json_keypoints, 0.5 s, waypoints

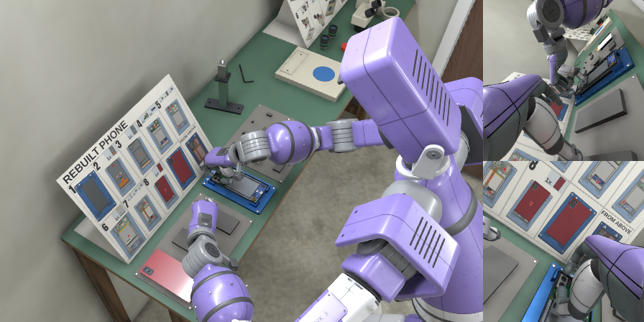R 571 46 18, 2 4 -100, 100 2 2, 13, tips 17 27 107, 18 65 108, 6 44 68, -10 41 61. L 520 194 58, 47 -27 -84, -31 84 -44, 55, tips 15 1 125, 15 -94 126, 6 -44 74, -10 -40 66. Base. Camera 87 708 1159, 32 -52 -79, -85 -53 0
{"right": {"points": [569.2, 41.6, 137.6, 555.1, 45.8, 17.4, 587.7, 46.5, 18.0], "thumb": [17.3, 26.9, 106.9], "index": [17.5, 65.0, 108.2], "middle": [6.3, 44.1, 68.2], "ring": [-9.9, 41.1, 60.9]}, "left": {"points": [463.9, 225.6, 159.3, 508.3, 225.4, 41.7, 531.6, 161.8, 74.7], "thumb": [14.6, 1.4, 124.7], "index": [14.6, -94.5, 125.9], "middle": [6.4, -43.6, 74.1], "ring": [-10.0, -40.2, 65.8]}, "base": [0.0, 0.0, 0.000]}

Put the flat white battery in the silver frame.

{"right": {"points": [569.7, 40.7, 143.7, 553.7, 44.9, 23.4, 590.0, 45.7, 24.1], "thumb": [17.2, 25.5, 106.9], "index": [16.6, 68.1, 108.1], "middle": [6.4, 43.6, 68.5], "ring": [-9.9, 41.2, 61.0]}, "left": {"points": [463.9, 225.6, 159.3, 508.3, 225.3, 41.7, 531.6, 161.8, 74.7], "index": [14.6, -94.6, 125.9], "middle": [6.4, -43.7, 73.9], "ring": [-10.0, -40.2, 65.9]}, "base": [0.0, -0.1, 0.000]}
